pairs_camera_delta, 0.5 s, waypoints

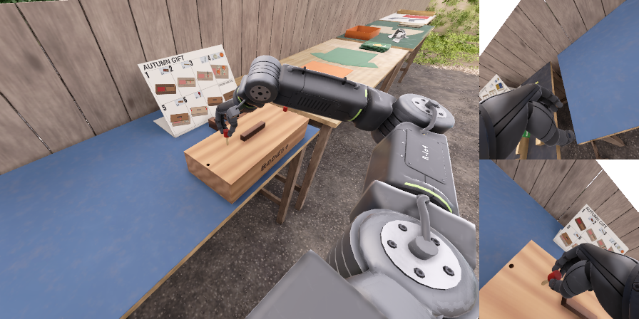R -35 -80 560, -4 71 71, -70 -52 49, 10, tips 14 29 103, 20 52 105, 5 51 104, -9 36 47, -18 35 43. L -499 366 65, 0 73 68, 89 30 -33, 44, tips 13 -11 105, 17 -67 105, 3 -68 105, -11 -68 102, -24 -70 92. Base. Head -40 43. Camera 504, 0 -73 -68

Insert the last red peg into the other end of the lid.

R: position x=-41 y=+28 z=-23 rotation rx=+0.0 ry=-1.9 rz=-1.9 grip=-10 thumb thumb_x=+1 thumb_y=+16 thumb_z=-7 index index_x=-2 index_y=-11 index_z=-4 middle middle_x=+0 middle_y=-6 middle_z=-3 ring ring_x=+0 ring_y=+0 ring_z=+0 little little_x=+1 little_y=-1 little_z=+1 | L: position x=+0 y=+0 z=+0 grip=+1 thumb thumb_x=+0 thumb_y=+0 thumb_z=+0 index index_x=+0 index_y=+0 index_z=+0 middle middle_x=+0 middle_y=+0 middle_z=+0 ring ring_x=+0 ring_y=+0 ring_z=+0 little little_x=+0 little_y=+0 little_z=+0 | base forward=+0 left=+0 turn_left=+0.0
